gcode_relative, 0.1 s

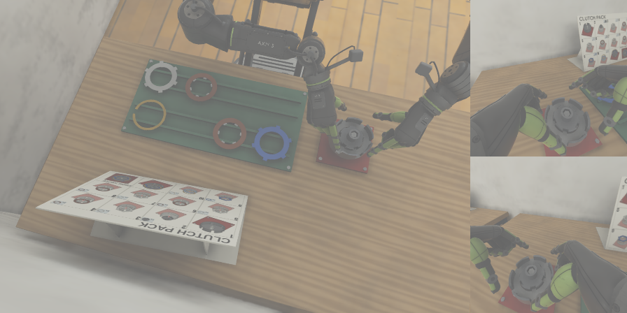R 490 255 102, 1 60 -80, 100 0 2, 72, tips 15 -13 123, 15 105 124, 6 43 74, -10 40 66, -22 39 59. L 491 346 99, 0 -55 -83, -100 1 -2, 71, tips 15 13 123, 15 -103 125, 6 -43 74, -10 -41 65, -21 -40 59. Base. Camera 873 87 881, -29 -11 -95, -25 97 -3

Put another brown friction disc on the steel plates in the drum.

T1 G91 G1 X-0.2 Y-1.1 Z0.0 A0.0 B0.0 C0.0 S72.3
T2 G91 G1 X-0.2 Y-1.1 Z0.0 A0.0 B0.0 C0.0 S70.6
T2 M100 (little) -0.4 1.0 0.8
